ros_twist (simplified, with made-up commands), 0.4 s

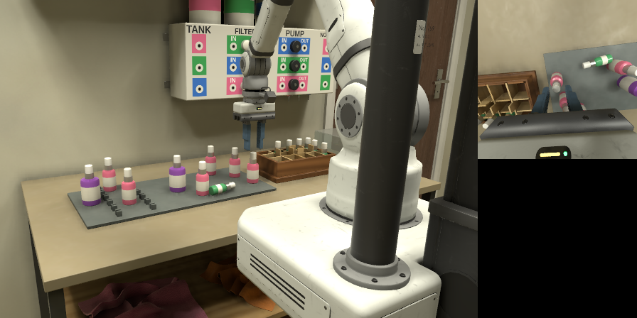R 561 -90 121, -1 0 -100, 1 100 0, 32. Base. Camera -368 515 382, 83 -50 -26, -51 -86 2

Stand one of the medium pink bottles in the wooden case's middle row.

twist: {linear: {x: 0.010, y: -0.005, z: -0.057}, angular: {x: 0.00, y: 0.00, z: 0.00}}
gripper: {position: 0.032}
cmd_vel: {linear: {x: 0.000, y: 0.000}, angular: {z: 0.000}}
